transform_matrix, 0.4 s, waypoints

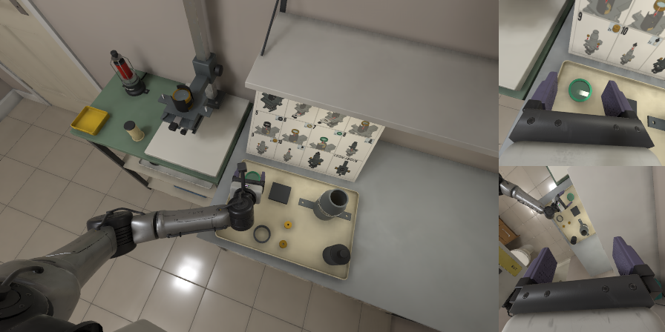R 554 18 711, 6 15 -99, 97 -23 2, 94. L 479 139 85, 83 21 -51, 24 -97 0, 74. Base. Head 24 66. Camera 214 24 816, 37 17 -91, 41 -91 0
right matrix: 0.226 0.972 0.058 0.554 0.961 -0.233 0.151 0.018 0.160 0.022 -0.987 0.711; gripper: 0.094
left matrix: 0.500 0.242 0.832 0.479 0.123 -0.970 0.208 0.139 0.858 -0.002 -0.514 0.085; gripper: 0.074
base: 0.000 0.000 0.000
head: 0.420 1.152

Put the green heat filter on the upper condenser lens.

right matrix: 0.226 0.972 0.058 0.554 0.961 -0.233 0.152 0.018 0.162 0.022 -0.987 0.711
left matrix: 0.501 0.250 0.829 0.479 0.126 -0.968 0.215 0.132 0.856 -0.003 -0.516 0.078
